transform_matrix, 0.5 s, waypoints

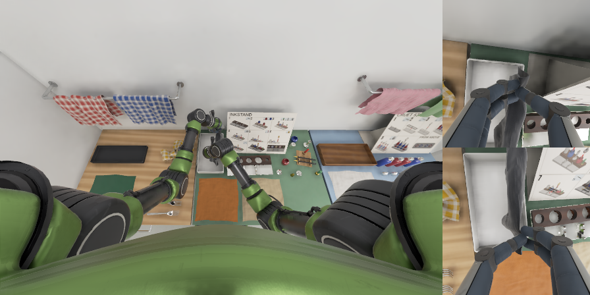R 455 37 159, 27 -13 -95, -1 -99 13, 0, tips 0 8 139, 12 16 145, -12 17 145. L 636 28 160, 27 -13 -95, 0 -99 13, 0, tips 0 7 141, 12 -3 144, -12 -2 144. Base. Head 0 63. Camera 99 1 959, 46 0 -89, 0 -100 0
right matrix: 0.963 -0.005 0.271 0.455 0.031 -0.991 -0.130 0.037 0.269 0.134 -0.954 0.159; gripper: 0.000; thumb: 0.000 0.008 0.139; index: 0.012 0.016 0.145; middle: -0.012 0.017 0.145
left matrix: 0.962 -0.003 0.274 0.636 0.033 -0.992 -0.126 0.028 0.272 0.130 -0.954 0.160; gripper: 0.000; thumb: 0.000 0.007 0.141; index: 0.012 -0.003 0.144; middle: -0.012 -0.002 0.144
base: 0.000 0.000 0.000
head: 0.002 1.093

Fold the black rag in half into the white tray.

right matrix: 0.961 -0.005 0.278 0.455 0.052 -0.979 -0.197 0.022 0.273 0.204 -0.940 0.124; thumb: 0.000 0.024 0.128; index: 0.012 -0.002 0.138; middle: -0.012 -0.001 0.138
left matrix: 0.961 -0.004 0.277 0.636 0.053 -0.979 -0.197 0.013 0.272 0.204 -0.940 0.125; thumb: 0.000 -0.011 0.131; index: 0.012 0.013 0.135; middle: -0.012 0.012 0.136
head: 0.007 1.093
